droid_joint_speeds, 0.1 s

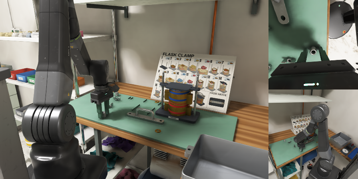R joints -6 28 114 0 38 115, 406 -30 27, 0 0 -100, -94 33 0, 40. Torso joints 482. Base. Camera -401 -358 448, 92 20 -33, 20 -98 -2

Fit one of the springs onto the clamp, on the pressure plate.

[0.00, 0.00, 0.00, 0.00, 0.00, 0.00, 1.00, 0.000, 0.000, 0.000, 0.00]
